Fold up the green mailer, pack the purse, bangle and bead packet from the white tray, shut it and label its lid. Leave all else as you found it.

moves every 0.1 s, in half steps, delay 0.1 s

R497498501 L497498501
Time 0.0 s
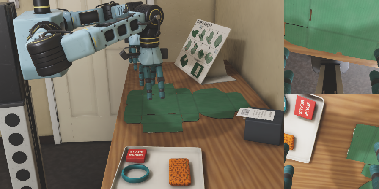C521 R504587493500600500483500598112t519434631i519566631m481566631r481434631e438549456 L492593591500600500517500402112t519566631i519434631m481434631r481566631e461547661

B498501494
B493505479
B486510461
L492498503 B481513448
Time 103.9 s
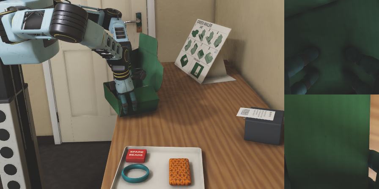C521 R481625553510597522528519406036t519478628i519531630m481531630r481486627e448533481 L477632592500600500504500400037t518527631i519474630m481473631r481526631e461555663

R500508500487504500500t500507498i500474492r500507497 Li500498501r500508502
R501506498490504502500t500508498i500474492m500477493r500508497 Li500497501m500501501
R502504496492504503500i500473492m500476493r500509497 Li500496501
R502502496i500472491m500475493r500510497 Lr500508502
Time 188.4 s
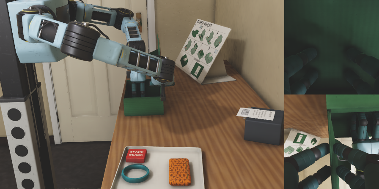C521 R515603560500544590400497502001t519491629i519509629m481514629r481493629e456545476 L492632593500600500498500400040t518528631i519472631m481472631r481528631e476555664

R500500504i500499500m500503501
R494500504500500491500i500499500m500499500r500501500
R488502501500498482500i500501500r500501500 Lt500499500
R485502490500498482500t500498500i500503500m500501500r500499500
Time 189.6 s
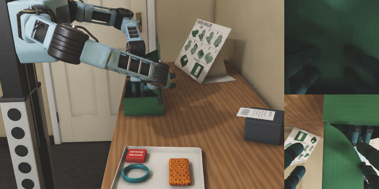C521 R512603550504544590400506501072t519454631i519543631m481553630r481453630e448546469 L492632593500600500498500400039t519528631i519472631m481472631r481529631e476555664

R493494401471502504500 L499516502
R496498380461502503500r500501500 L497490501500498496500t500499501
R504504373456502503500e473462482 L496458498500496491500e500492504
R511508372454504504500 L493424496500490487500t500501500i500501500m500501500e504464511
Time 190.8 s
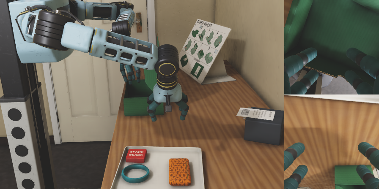C521 R516608487503591542400501504072t519455631i519544631m481545631r481455631e441535465 L484610592514599499543493410040t519528631i519472631m481472631r481528631e476547669

R518514375452504503500e531508518 L483494599473446505500
R517518377454504504500e534514521 L495494611467450508500
R516524385456502503500 L508492606461454512500
R513544415466502501500 L522490593455462518500
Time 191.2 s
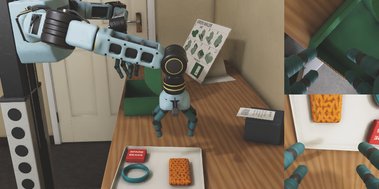C521 R519611464501599516400500506072t519455631i519544631m481545631r481455631e446535467 L481608606514598488570481432040t519528631i519472631m481472631r481528631e463548689

R508562446478502500500 L533488583454468522500
R503552475487500498500 L542484578453470524500
L544482575452470526500
R500508500496500498500 L543476572456468530500
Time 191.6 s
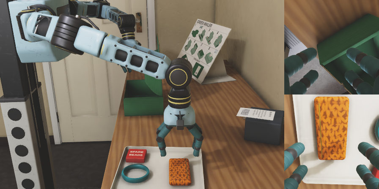C521 R521620452499600501400499507072t519455631i519544631m481545631r481455631e451540471 L486606621507593464586476455040t519528631i519472631m481472631r481528631e442545705

R499500502 L538474568463468531500
L526480546475478524500
hold
L502496505
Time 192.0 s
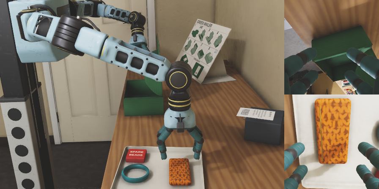C521 R521621452500600500400500507072t519455631i519544631m481545631r481455631e451540471 L493602632500583444596484476040t519528631i519472631m481472631r481528631e433544709

hold
hold
hold
hold
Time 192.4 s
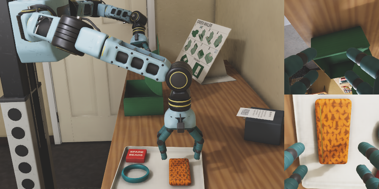C521 R521621452500600500400500507072t519455631i519544631m481545631r481455631e451540471 L494601633499582443596485478040t519528631i519472631m481472631r481528631e433544709

hold
R496498503
hold
hold
R497498501
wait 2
R496516498
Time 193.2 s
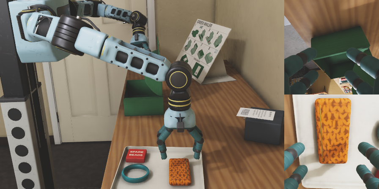C521 R521621452500600500400500507072t519455631i519544631m481545631r481455631e451540471 L494601633499582443596485478040t519528631i519472631m481472631r481528631e433544709

R495532497
R495542496
R496540498
R498534499
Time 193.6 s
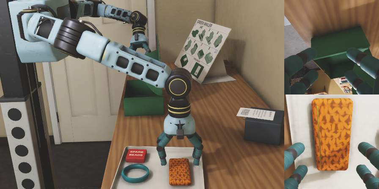C521 R521627451500600500400500507072t519455631i519544631m481545631r481455631e452542472 L494601633499582443596485478040t519528631i519472631m481472631r481528631e433544709

R497528501
R497518501 L497500501
hold
hold
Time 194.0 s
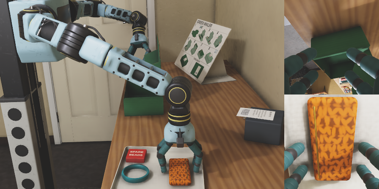C521 R521631451500600500400500507072t519455631i519544631m481545631r481455631e453546473 L494601633499582443596485478040t519528631i519472631m481472631r481528631e433544709

hold
Rt500504500i500495500m500495500r500505500
hold
Rt500504500i500495500m500495500r500505500
Rt500504500i500495500m500495500r500505500
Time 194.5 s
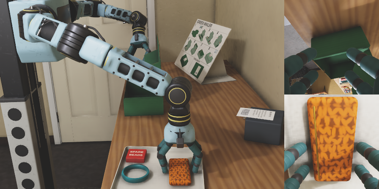C521 R521631451500600500400500507066t519459631i519540631m481541631r481459631e454546473 L494601633499582443596485478040t519528631i519472631m481472631r481528631e433544709

Rt500505500i500495500m500495500r500505500
Rt500505500i500495500m500495500r500505500
Rt500505500i500495500m500495500r500505500
Rt500505500i500499500m500495500r500505500
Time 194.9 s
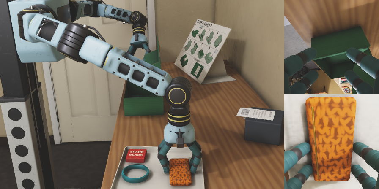C521 R521631451500600500400500507057t519463631i519536631m481537631r481463631e454546473 L494601633499582443596485478040t519528631i519472631m481472631r481528631e433544709

Rt500502500i500496500m500496500r500504500
Rt500507498i500488498m500488498r500511498
Rt500512498i500479496m500480497r500519497
Rt500513497i500478495m500478495r500521495
Rm500479496
Rr500520496
hold
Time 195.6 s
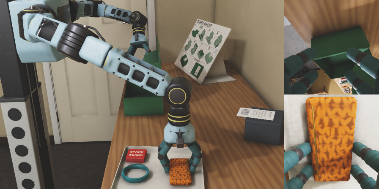C521 R521631451500600500400500507052t519466631i519535631m481535631r481466631e454546473 L494601633499582443596485478040t519528631i519472631m481472631r481528631e433544709

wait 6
R497494501
R497484501
R497460501
R495436506
R481424531500492500500
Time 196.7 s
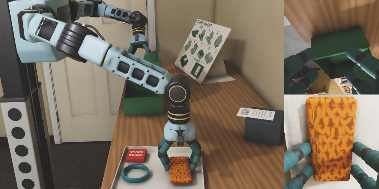C521 R521629451500600500400500507052t519466631i519535631m481535631r481466631e453544473 L494601633499582443596485478040t519528631i519472631m481472631r481528631e433544709

R465430559500484500500
R447448590500476500500
R436464609502470501500
R430476622502466501500
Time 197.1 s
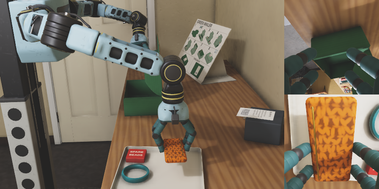C521 R516617460501600499400501500052t519466630i519535631m481535631r481466631e443536466 L494601633499582443596485478040t519528631i519472631m481472631r481528631e433544709

R431480624502464501500
R430482626501464503500
R430482626501466503500
R428482625501466503500
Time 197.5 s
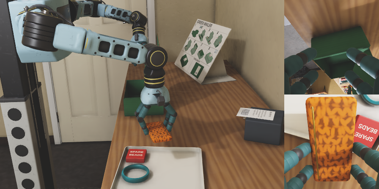C521 R506614478501600499402501481052t519466630i519535631m481535631r481466631e434535461 L494601633499582443596485478040t519528631i519472631m481472631r481528631e433544709

R428482625502466501500
R426482624502464501500
R428482625504464502500
R428482625504464502500
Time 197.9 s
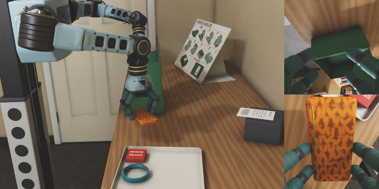C521 R493610503501600499409500459052t519466630i519535631m481535631r481466631e432535461 L494601633499582443596485478040t519528631i519472631m481472631r481528631e433544709

R429482623501466503500e550480525
R431484624501464503500e564474533
R436484627501460503500e578472545
R451490628502450501500e593474565
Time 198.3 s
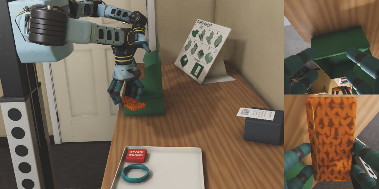C521 R481607525501600499420500441052t519466630i519535631m481535631r481466631e440532464 L494601633499582443596485478040t519528631i519472631m481472631r481528631e433544709

R471494628504442502500e600476582
R484498628503436504500
R492498625501434503500
R498500623502434501500
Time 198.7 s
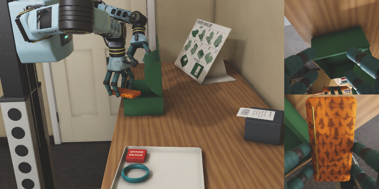C521 R475606547500600499443499418052t519466630i519534631m481535631r481466631e457527477 L494601633499582443596485478040t519528631i519472631m481472631r481528631e433544709

R507504619504436500500
R533510596504444500500
R562518568502452501500
R582530542502462501500
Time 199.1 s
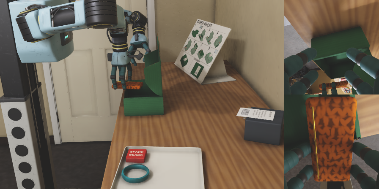C521 R477606567500600499478499402052t519466630i519534631m481535631r481466631e470528495 L494601633499582443596485478040t519528631i519472631m481472631r481528631e433544709

R583544525503470499500
R560564514503482499500
R530580506e511540523
R508588502e509542522
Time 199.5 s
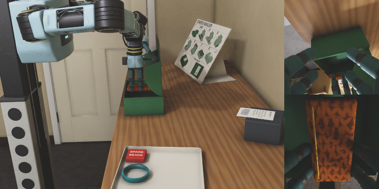C521 R491613573499600499498499400052t519466630i519534631m481535631r481466631e474533503 L494601633499582443596485478040t519528631i519472631m481472631r481528631e433544709

R500586500e506538519
R498570499
R498550499
R498526499
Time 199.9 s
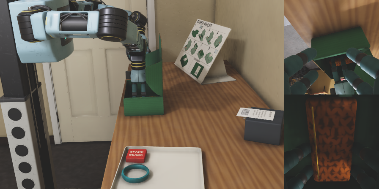C521 R493628574499600499498499400052t519466630i519534631m481535631r481466631e475540507 L494601633499582442596485478040t519528631i519472631m481472631r481528631e433544709

R496512498
hold
hold
hold
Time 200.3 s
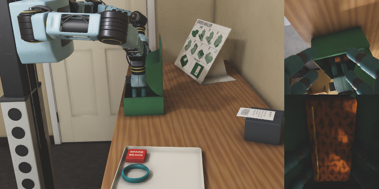C521 R492632574500600500498500400052t519466630i519534631m481535631r481466631e475542508 L494601633499582442596485478040t519528631i519472631m481472631r481528631e433544709

hold
hold
R500500496
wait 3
Rt500509499i500484497m500484497r500515497
Rt500503500i500495500m500495500r500505500
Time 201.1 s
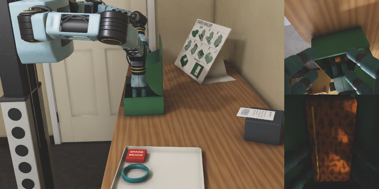C521 R493632573500600500498500400054t519465631i519535631m481535631r481465631e475542508 L494601633499582442596485478040t519528631i519472631m481472631r481528631e433544709

Rt500499500i500501500m500501500r500499500
Rt500497500i500503500m500503500r500497500
Rt500495500i500505500m500505500r500495500
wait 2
Ri500501500m500501500
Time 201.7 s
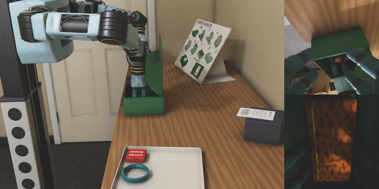C521 R493632573500600500498500400063t519460631i519540631m481540631r481461631e475542508 L494601633499582442596485478040t519528631i519472631m481472631r481528631e433544709

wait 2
R496492498
R496460498
R494422499
R486396497
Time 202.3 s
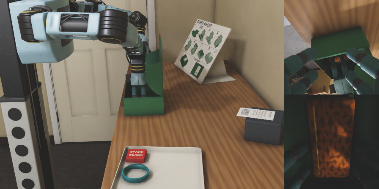C521 R493628573500600500498500400064t519460631i519540631m481540631r481460631e475541507 L494601633499582442596485478040t519528631i519472631m481472631r481528631e433544709

R473390496500506500500
R439406488500518500500
R410430474500532500500
R415456437499542502500
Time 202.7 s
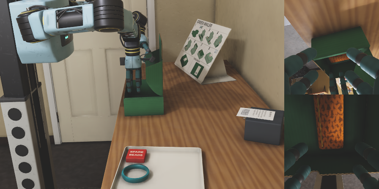C521 R486610573501600500492500400064t519460631i519540631m481540631r481460631e473532502 L494601633499582442596485478040t519528631i519472631m481472631r481528631e433544709

R443476399499548502500e448482401
R473488369499550502500e427488384
R489496359499550502500
R498500357499548502500
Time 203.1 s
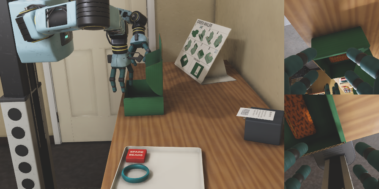C521 R477606555501600500464501407064t519460631i519540631m481540631r481460631e464527486 L494601633499582442596485478040t519528631i519472631m481472631r481528631e433544709

R507502359499548502500
R515506359499546502500
R523508358497546501500
R529512358497544501500
